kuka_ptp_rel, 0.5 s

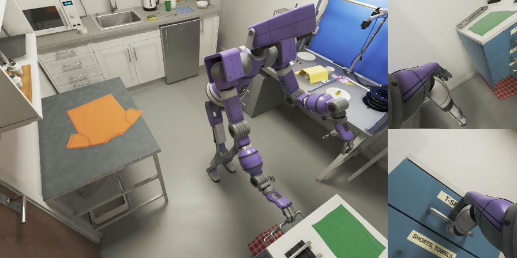R joints 54 0 12 27 -17 30 8, 695 -206 -22, 78 -1 -62, 62 -1 78, 13, tips 15 31 124, 21 59 126, 4 60 125, -12 60 122. L joints 49 19 -11 101 16 -88 14, 565 213 129, 0 0 -100, -100 0 0, 96, tips 15 12 123, 21 -106 124, 4 -106 125, -13 -107 122. Torso joints 468. Base. Camera 713 -769 973, -57 35 -75, 52 85 0

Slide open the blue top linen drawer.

R: PTP_REL {A1 -0.12, A2 -0.01, A3 -0.04, A4 0.27, A5 -0.02, A6 -0.13, A7 0.07}
R: GRIP(0.0)
R: SET_thumb({thumb_x 3.0, thumb_y 28.3, thumb_z -12.6})
R: SET_index({index_x -1.3, index_y -17.9, index_z -7.3})
R: SET_middle({middle_x 0.4, middle_y -8.8, middle_z -3.9})
R: SET_ring({ring_x 0.2, ring_y -7.4, ring_z -1.7})
L: PTP_REL {A1 -0.02, A2 0.01, A3 0.01, A4 0.07, A5 0.00, A6 -0.03, A7 0.01}
